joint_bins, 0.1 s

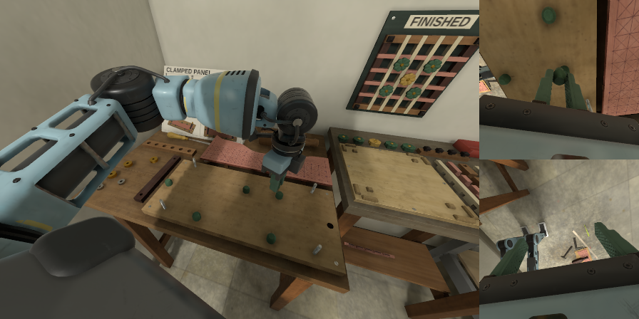R joints 157 83 -104 124 105 -104 42, 379 -399 955, 0 1 -100, 1 -100 0, 110. L joints 134 25 -97 97 -80 87 -32, 516 87 887, -1 1 -100, 98 -21 -1, 21. Torso joints 317. Base. Head 29 41. Camera 216 40 1225, 66 36 -66, 48 -88 0

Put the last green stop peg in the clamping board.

128 128 128 128 128 128 128 255 126 115 129 120 127 127 133 0 128 128 128 128 128 128
